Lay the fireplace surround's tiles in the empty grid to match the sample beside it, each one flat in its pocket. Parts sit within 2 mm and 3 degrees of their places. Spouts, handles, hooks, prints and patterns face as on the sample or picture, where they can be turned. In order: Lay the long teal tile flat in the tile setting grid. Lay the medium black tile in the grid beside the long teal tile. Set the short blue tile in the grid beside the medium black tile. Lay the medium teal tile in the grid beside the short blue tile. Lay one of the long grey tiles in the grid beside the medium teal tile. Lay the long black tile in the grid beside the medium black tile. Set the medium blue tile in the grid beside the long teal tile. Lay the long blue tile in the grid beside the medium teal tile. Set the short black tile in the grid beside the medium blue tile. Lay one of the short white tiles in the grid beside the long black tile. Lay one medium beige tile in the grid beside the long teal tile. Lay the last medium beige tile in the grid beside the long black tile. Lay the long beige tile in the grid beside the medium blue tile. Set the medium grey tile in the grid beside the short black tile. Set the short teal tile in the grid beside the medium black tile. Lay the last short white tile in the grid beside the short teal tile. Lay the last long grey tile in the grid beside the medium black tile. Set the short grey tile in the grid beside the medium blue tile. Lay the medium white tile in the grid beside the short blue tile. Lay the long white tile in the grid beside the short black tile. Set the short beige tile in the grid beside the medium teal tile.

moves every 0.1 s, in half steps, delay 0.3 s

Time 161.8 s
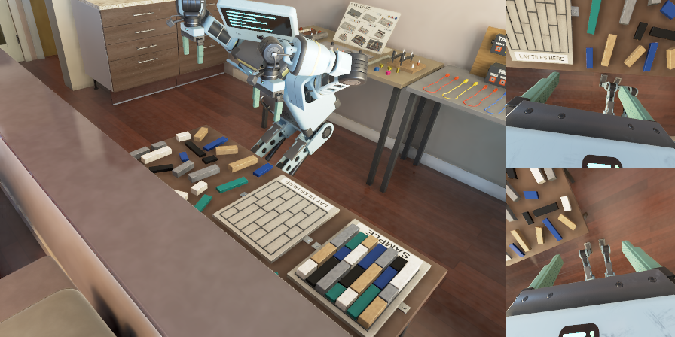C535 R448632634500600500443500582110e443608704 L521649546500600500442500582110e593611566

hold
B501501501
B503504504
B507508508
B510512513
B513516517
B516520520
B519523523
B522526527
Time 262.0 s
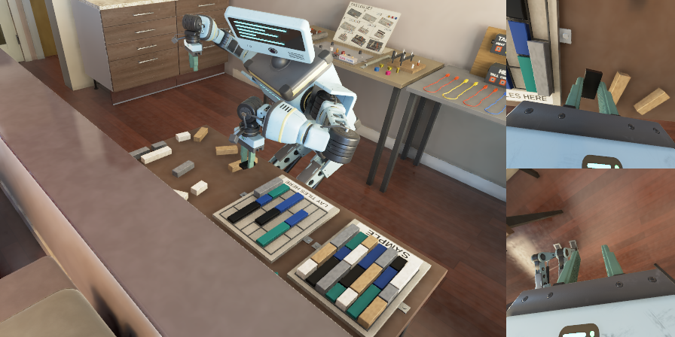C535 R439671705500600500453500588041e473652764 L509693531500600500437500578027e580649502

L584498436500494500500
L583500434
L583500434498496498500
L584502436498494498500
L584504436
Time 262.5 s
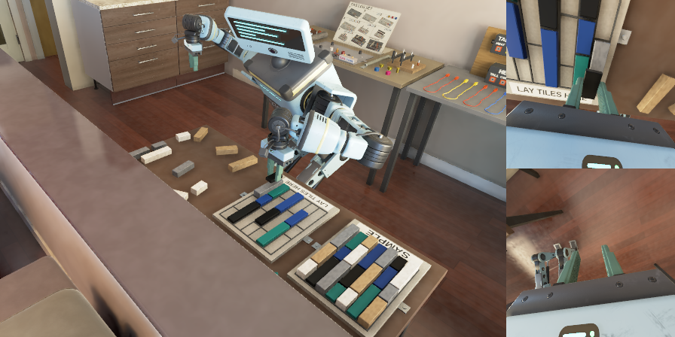C535 R439671705500600500453500588041e473652764 L532693513500600500434500575027e607655506

L578510438500496500500
L563518451
L544526465
Re500498500 L521526482e515512511
L506522494
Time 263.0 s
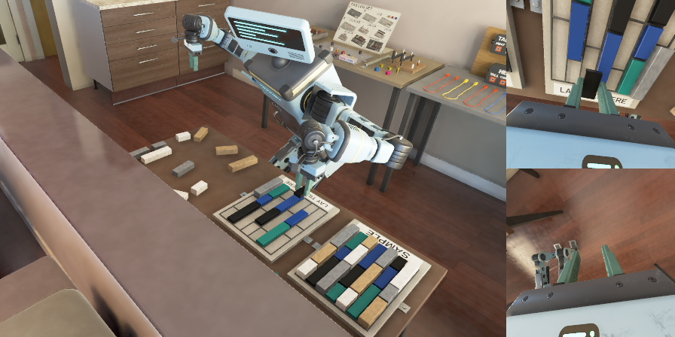C535 R439671705500600500453500588041e473652764 L554694496500600500431500572027e626660515

L500516500
L500512502
hold
hold
hold
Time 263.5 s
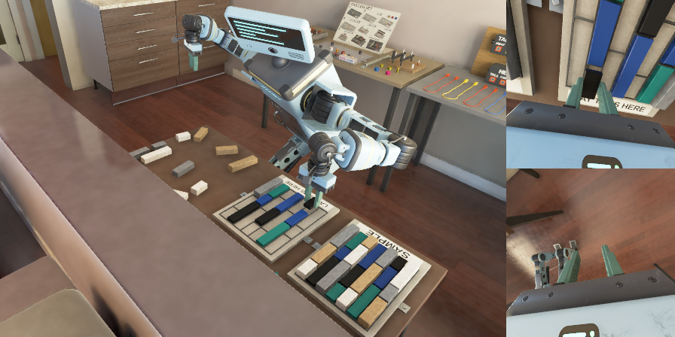C535 R439671705500600500453500588041e473651764 L560700491501600500431501572027e631662518

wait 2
L500508500
L500518500
L500520500
L500514500
L500512500
L500510500
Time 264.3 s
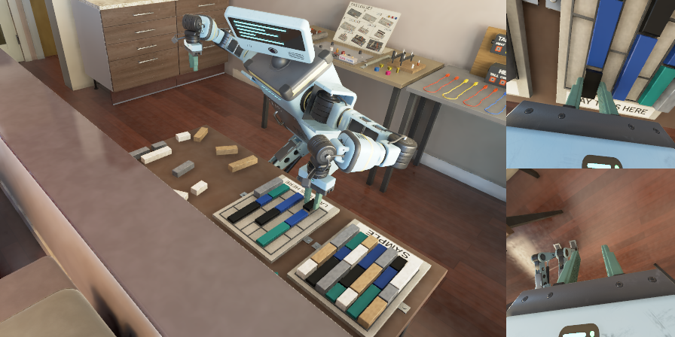C535 R439671705500600500453500588041e473651764 L560703491501600500431501572027e631662518

L500506500
hold
hold
L500502500500500500513
hold
L500498498
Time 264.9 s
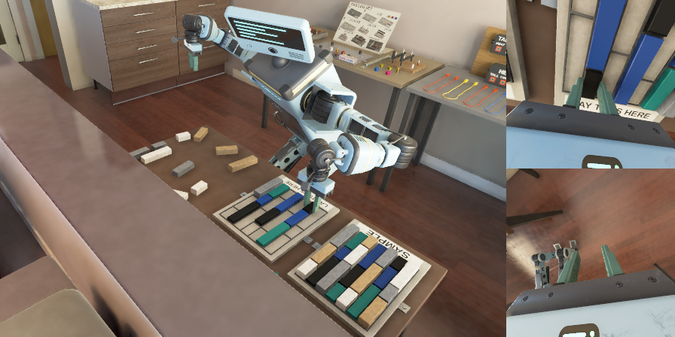C535 R439671705500600500453500588041e473651764 L560705491501600500431501572027e631662518

hold
hold
hold
L500482500
L496462504500500500506
